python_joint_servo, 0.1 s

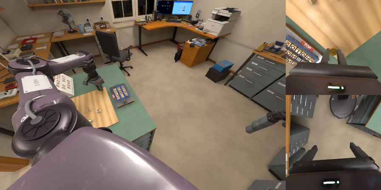R joints -17 139 44 121 -75 47 154, 387 -217 380, 0 0 -100, 0 100 0, 110. L joints 91 85 -110 64 -72 9 84, 360 654 81, 0 -1 -100, -24 97 -1, 25. Torso joints 836. Base. Head 35 50. Camera 117 47 663, 52 37 -77, 57 -82 0
right.servo_j([-0.295, 2.421, 0.759, 2.112, -1.304, 0.820, 2.689])
right.gripper.move(0.110)
left.servo_j([1.580, 1.481, -1.927, 1.120, -1.256, 0.154, 1.474])
left.gripper.move(0.025)
torso.move(0.836)
base.move(0.000, 0.000, 0.000)
head.move(0.612, 0.873)

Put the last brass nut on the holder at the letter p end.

right.servo_j([-0.301, 2.413, 0.758, 2.123, -1.297, 0.808, 2.699])
left.servo_j([1.518, 1.296, -1.885, 0.974, -1.247, 0.192, 1.887])
left.gripper.move(0.015)
torso.move(0.841)
head.move(0.610, 0.873)
